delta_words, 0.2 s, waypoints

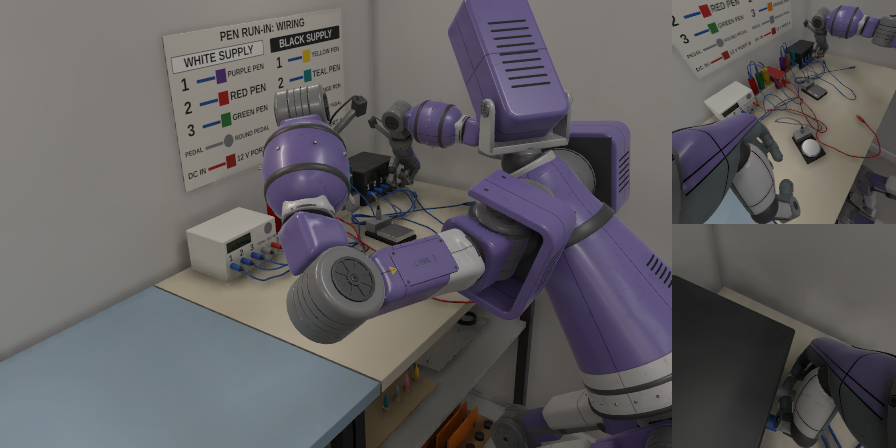R 139 632 1693, -34 92 -20, 67 39 63, 1, tips 16 35 105, 19 57 107, 7 45 63, -10 43 56. L 2 404 976, 43 90 -8, 34 -24 -91, 15, tips 17 -26 107, 17 -68 108, 6 -44 74, -10 -40 66. Base. Camera 1456, -2 40 92, 100 5 0

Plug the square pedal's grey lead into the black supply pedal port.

R left 8 away 4 tipaway 0 close 1t503518490i505480486m500500500r500500500 L left 1 away 1 close 1t500500500i500500500m500500500r500500500 B500500500
